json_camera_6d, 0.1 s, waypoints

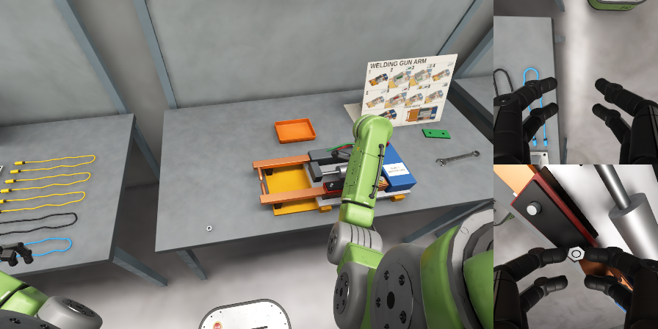R 370 71 810, 15 64 75, 48 -71 51, 18, tips 19 -17 130, 18 17 131, -18 17 130, -18 -18 130. L -569 269 573, 0 58 81, 15 80 -57, 45, tips 18 31 147, 18 -30 147, -18 -30 147, -18 30 147. Base. Head -9 54. Camera 806, 0 -58 -81
{"right": {"position": [0.370, 0.071, 0.810], "rotation": [-0.862, -0.287, 0.418, 0.484, -0.710, 0.511], "gripper": 0.018, "thumb": [0.019, -0.017, 0.130], "index": [0.018, 0.017, 0.131], "middle": [-0.018, 0.017, 0.130], "ring": [-0.018, -0.018, 0.130]}, "left": {"position": [-0.569, 0.269, 0.573], "rotation": [0.988, -0.123, 0.091, 0.153, 0.804, -0.575], "gripper": 0.045, "thumb": [0.018, 0.031, 0.147], "index": [0.018, -0.030, 0.147], "middle": [-0.018, -0.030, 0.147], "ring": [-0.018, 0.030, 0.147]}, "base": [0.000, 0.000, 0.000], "head": [-0.151, 0.949]}

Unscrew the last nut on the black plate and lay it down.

{"right": {"position": [0.368, 0.074, 0.808], "rotation": [-0.737, -0.430, 0.522, 0.664, -0.607, 0.437], "gripper": 0.012, "thumb": [0.019, -0.015, 0.130], "index": [0.018, 0.012, 0.131], "middle": [-0.018, 0.012, 0.130], "ring": [-0.018, -0.014, 0.130]}, "left": {"position": [-0.569, 0.269, 0.573], "rotation": [0.986, -0.134, 0.094, 0.164, 0.802, -0.574], "gripper": 0.045, "thumb": [0.018, 0.031, 0.147], "index": [0.018, -0.031, 0.147], "middle": [-0.018, -0.031, 0.147], "ring": [-0.018, 0.031, 0.147]}, "base": [0.000, 0.001, 0.000], "head": [-0.146, 0.949]}
